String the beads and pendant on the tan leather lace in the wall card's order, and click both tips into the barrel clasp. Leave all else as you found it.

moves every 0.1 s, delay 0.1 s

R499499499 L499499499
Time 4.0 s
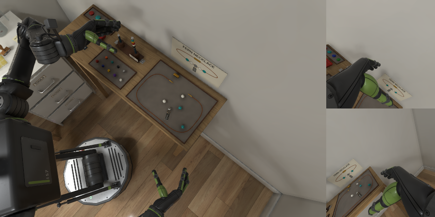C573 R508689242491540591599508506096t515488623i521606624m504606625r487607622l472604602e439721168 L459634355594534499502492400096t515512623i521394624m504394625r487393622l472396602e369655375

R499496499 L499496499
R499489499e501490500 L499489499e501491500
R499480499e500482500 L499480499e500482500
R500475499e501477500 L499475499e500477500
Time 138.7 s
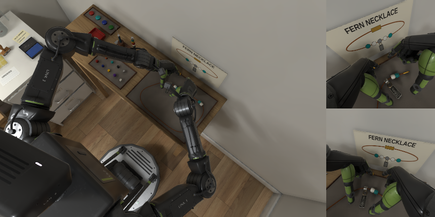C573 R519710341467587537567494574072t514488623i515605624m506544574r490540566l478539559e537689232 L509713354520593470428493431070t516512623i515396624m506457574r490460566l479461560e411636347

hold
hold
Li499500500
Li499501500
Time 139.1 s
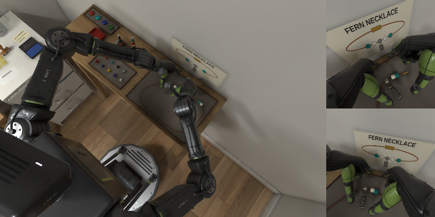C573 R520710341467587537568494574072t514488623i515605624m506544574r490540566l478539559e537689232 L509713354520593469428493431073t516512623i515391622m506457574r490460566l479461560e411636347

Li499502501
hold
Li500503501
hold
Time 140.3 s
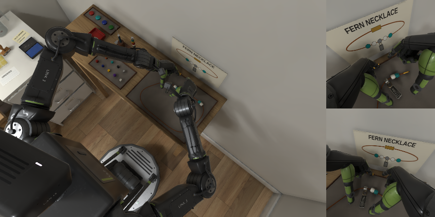C573 R520710341467587537568494574072t514488623i515605624m506544574r490540566l478539559e537689232 L509713354520593469428493431069t516512623i515399625m506457574r490460566l479461560e411636347

Li500495498
Li500494498
Li500495498
hold
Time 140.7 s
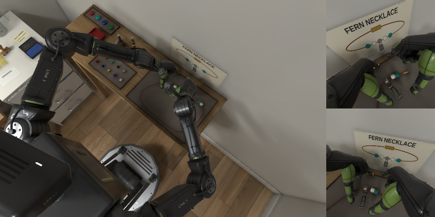C573 R519710341467587537567494574072t514488623i515605624m506544574r490540566l478539559e537689232 L509713354520593469428493431070t516512623i515397625m506457574r490460566l479461560e411636347

hold
hold
Li500495498
Li500494498
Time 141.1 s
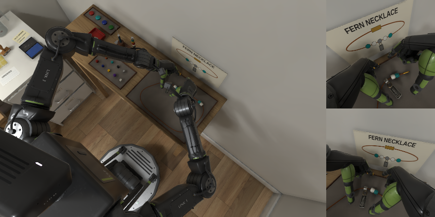C573 R520710341467587537568494574072t514488623i515605624m506544574r490540566l478539559e537689232 L509713354520593469428493431070t516512623i515398625m506457574r490460566l479461560e411636347

Li500494498
Li500494498
hold
Li500499500
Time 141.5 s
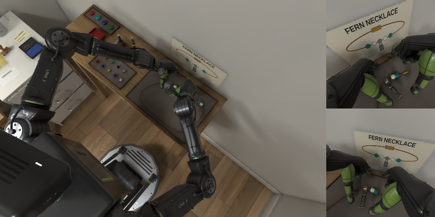C573 R519710341467587537567494574072t514488623i515605624m506544574r490540566l478539559e537689232 L509713354520593469428493431073t516512623i515392623m506457574r490460566l479461560e411636347

Li499500500
Li499501500
Li499502501
Li500502501
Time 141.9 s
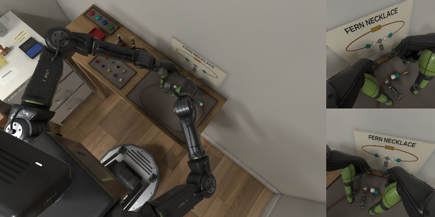C573 R519710341467587537568494574072t514488623i515605624m506544574r490540566l478539559e537689232 L509713354520593469428493431073t516512623i515391622m506457574r490460566l479461560e411636347

Li500502501
Li500503501
hold
hold
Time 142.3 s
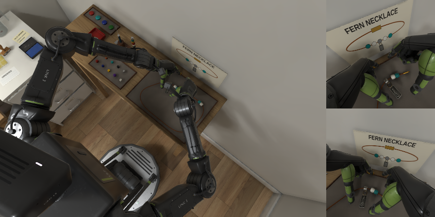C573 R519710341467587537568494574072t514488623i515605624m506544574r490540566l478539559e537689232 L509713354520593470428493431072t516512623i515393623m506457574r490460566l479461560e411636347

hold
hold
hold
hold
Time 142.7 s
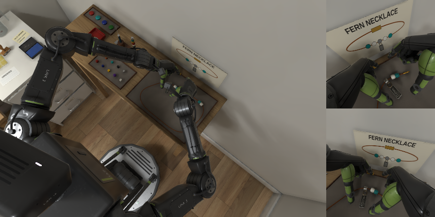C573 R519710341467587537568494574072t514488623i515605624m506544574r490540566l478539559e537689232 L509713354520593470428493431071t516512623i515395624m506457574r490460566l479461560e411636347

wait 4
Li500499499
hold
hold
Li500499500
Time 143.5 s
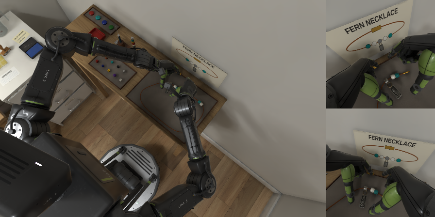C573 R519710341467587537567494574072t514488623i515605624m506544574r490540566l478539559e537689232 L509713354520593470428493431071t516512623i515396623m506457574r490460566l479461560e411636347

Li500501501
Li499503501
Li499504501
Li500504501
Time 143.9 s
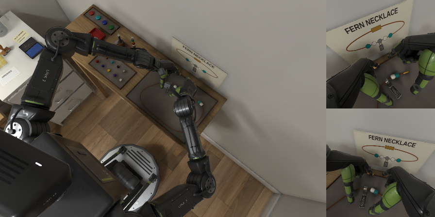C573 R519710341467587537567494574072t514488623i515605624m506544574r490540566l478539559e537689232 L509713354520593470428493431069t516512623i515398625m506457574r490460566l479461560e411636347

hold
Li500499500
Li500495499
Li500494499
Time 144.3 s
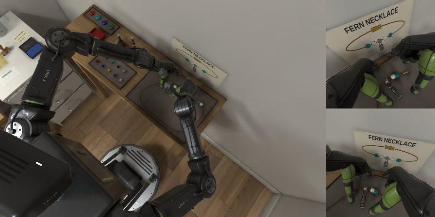C573 R519710341467587537567494574072t514488623i515605624m506544574r490540566l478539559e537689232 L509713354520593469428493431069t516512623i515400625m506457574r490460566l479461560e411636347

hold
Li500496499
hold
hold
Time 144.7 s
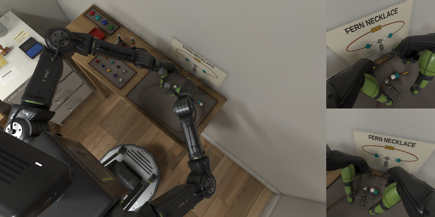C573 R520710341467587537568494574072t514488623i515605624m506544574r490540566l478539559e537689232 L509713354520593470428493431071t516512623i515395624m506457574r490460566l479461560e411636347

hold
R502499498499500499500t501504501i500496501 L499497499t500498501i500505502
R503500497t501516501i500482498 L499493499t500489501i500519502
R504501496498501499500t500518497i500483497 L500490499499500500500t500488501i500512502
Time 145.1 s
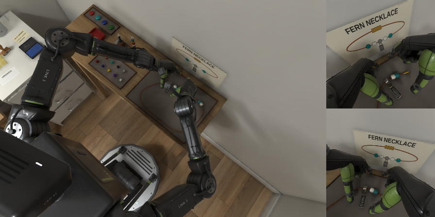C573 R520711340468587536567494574061t515494624i515597625m506544574r490540566l478539559e538688231 L509712354520593469428493431065t516509624i515401626m506457574r490460566l479461560e411635347

R505501496498501499500t500515492i500485489 L501489500499500499500t500488501i500512500
R506501496498501498500t501513484i501488485 L501491502498499497500i500511500
R506502495497500498500t501511486i501489488 L501493504498498496500i500511500
R505502495497500498500t501512491i502490494e504494500 L501496505497498496500t499497498i500511500
